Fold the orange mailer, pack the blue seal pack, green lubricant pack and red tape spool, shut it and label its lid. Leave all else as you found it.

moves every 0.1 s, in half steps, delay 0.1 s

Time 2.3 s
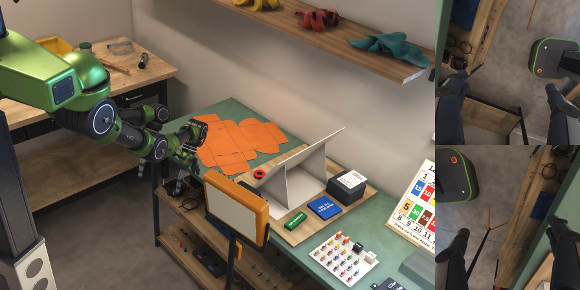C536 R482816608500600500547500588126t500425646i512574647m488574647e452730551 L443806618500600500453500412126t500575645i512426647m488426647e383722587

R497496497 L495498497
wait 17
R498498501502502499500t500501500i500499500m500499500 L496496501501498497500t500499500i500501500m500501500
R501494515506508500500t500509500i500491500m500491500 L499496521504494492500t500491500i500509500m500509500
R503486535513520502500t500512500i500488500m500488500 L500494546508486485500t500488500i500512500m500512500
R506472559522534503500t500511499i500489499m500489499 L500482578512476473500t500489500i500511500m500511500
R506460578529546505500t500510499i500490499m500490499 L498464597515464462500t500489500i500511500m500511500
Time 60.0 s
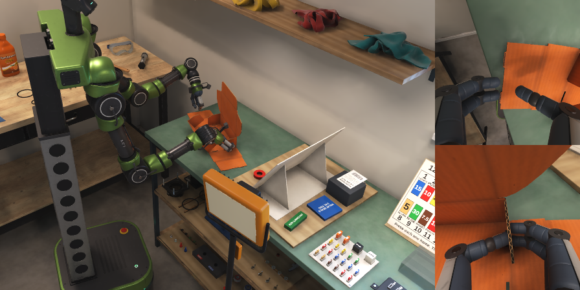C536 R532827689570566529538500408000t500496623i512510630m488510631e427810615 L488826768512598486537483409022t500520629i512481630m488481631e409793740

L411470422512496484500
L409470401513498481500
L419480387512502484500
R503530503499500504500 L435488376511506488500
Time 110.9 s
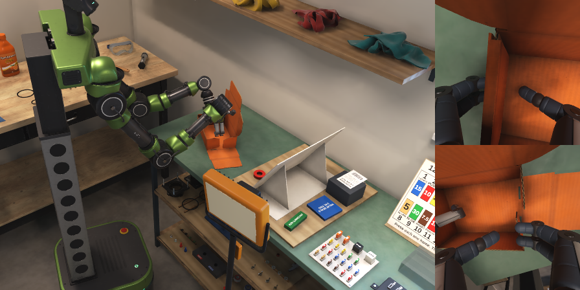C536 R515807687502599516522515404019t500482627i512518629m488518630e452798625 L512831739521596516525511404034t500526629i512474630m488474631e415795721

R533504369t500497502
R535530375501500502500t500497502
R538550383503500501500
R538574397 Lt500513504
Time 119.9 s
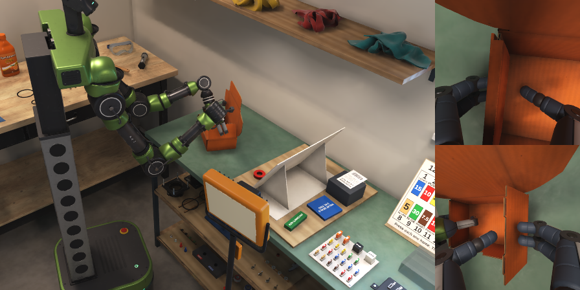C536 R520803684524588542534533412029t500476629i512523631m488523631e444804618 L512831739522596516525510404036t500527630i512474630m488474631e415795721

R528528367537486509500
R533510382532488507500m500501500
R538484397526490502500
R532474429517494501500
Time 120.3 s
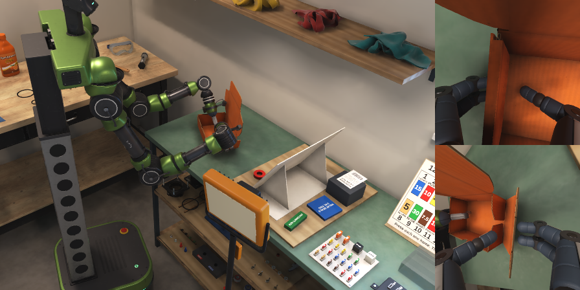C536 R526805664516579560538551423029t500476629i512523631m488523631e445805608 L512831739522596516525510404036t500527630i512474630m488474631e415795721

R519482462
Lt500507503
hold
hold
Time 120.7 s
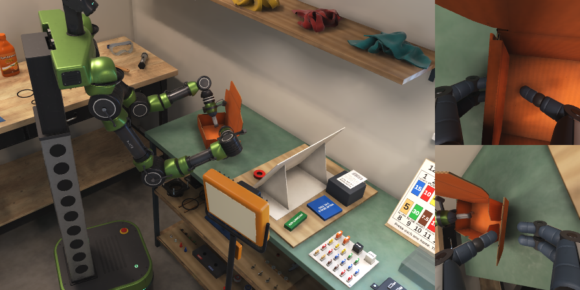C536 R528803659516576563539554425030t500476629i512523631m488523631e447804606 L512831739521596516525511404036t500527629i512474630m488474631e415795721

R498500501
hold
hold
Lt500508504
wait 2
R502526487507498496500
R505550475512496492500
R505568477515494493500
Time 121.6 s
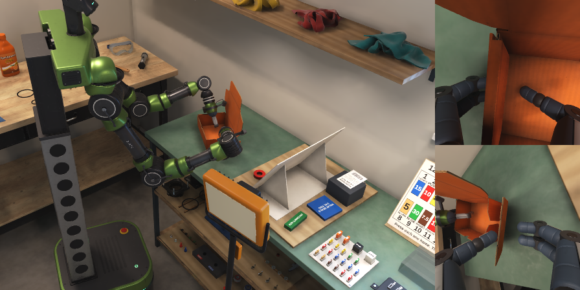C536 R528806658516574565540555427030t500476629i512523631m488523631e446804605 L512831739521596516525511404036t500527629i512474630m488474631e415795721

R502564493513494496500
R495550518513496500500
R490530541511496503500
R486512561512494505500
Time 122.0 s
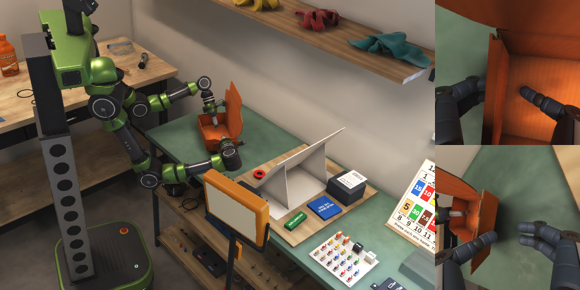C536 R528815659515569571543560432030t500476629i512523631m488523631e443805604 L512831739521596516525511404036t500527629i512474630m488474631e415795721

R482500575513494506500
R481496584510496505500
R480496588
R480498586500500500500t500500501
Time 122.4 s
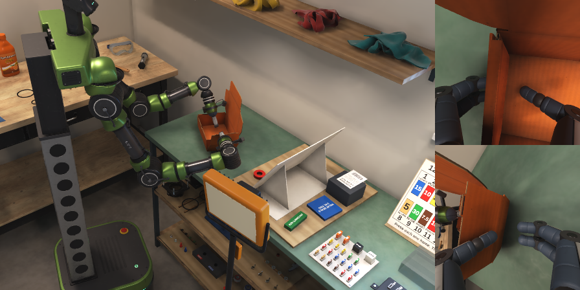C536 R525814671511565575543565437030t500476629i512523631m488523631e443805608 L512831739521596516525511404036t500527629i512474630m488474631e415795721

R481500584497502499500
R482504575494502496500
R486508568492504494500t500499500
R493512555484508488500
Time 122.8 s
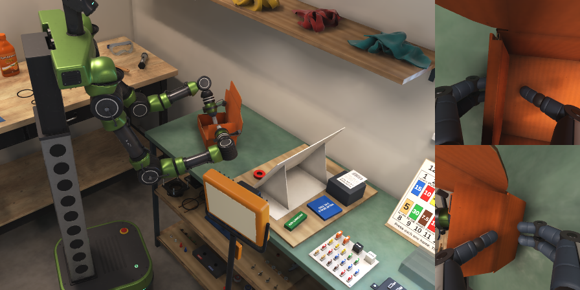C536 R523815684513567573543563435027t500478628i512523631m488523631e441806612 L512831739521596516525511404036t500527629i512474630m488474631e415795721

R498518547476514485500
R502522537458522480500t500494504
R505526528444530476500t500494504
R507524515431536476500t500496503 Lt500509504
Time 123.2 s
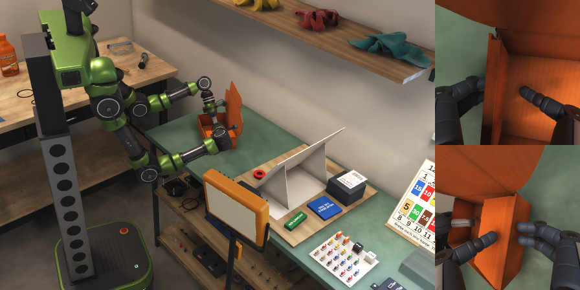C536 R523818690526578557541545421031t500475630i512523631m488523631e438806615 L512831739521596516525511404036t500527629i512474630m488474631e415795721

R507524508427538477500
R508530504434536486500t500500501
R508540504445528493500t500502500
R505550503464518499500
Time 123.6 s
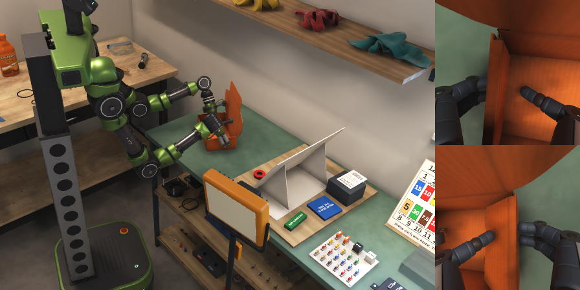C536 R525823690542589519527509404033t500473631i512523631m488523631e437806621 L512831739521596516525511404036t500528629i512474630m488474631e415795721

R503554501480510502500t500502499m500495500
R501546497
R501532496t500502499m500499500
R500518494t500510495i500494498m500496497
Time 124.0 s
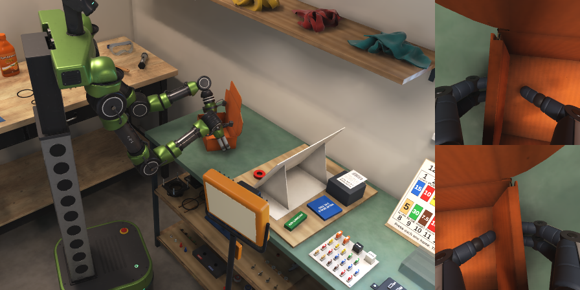C536 R525830690541591510522500403030t500474630i512523631m488521631e437806623 L512831739521596516525511404036t500528629i512474630m488474631e415795721

R499508492t500516491i500489495m500490494 Lt500507505
R501502491t500519488i500486493m500487493
R501498489t500516491i500489495
R501496491t500515493i500489496m500488496 Lt500507504
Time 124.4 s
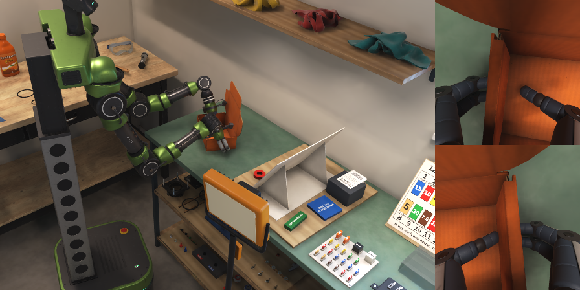C536 R525832689541591509522500403013t500485625i512515627m488515627e436806622 L512831739521596516525510404036t500527630i512474630m488474631e415795721

Rt500512495i500490497m500490497
R499494498t500509497i500490497m500490497
Rt500506499i500491497
Rt500504501i500493498m500492498
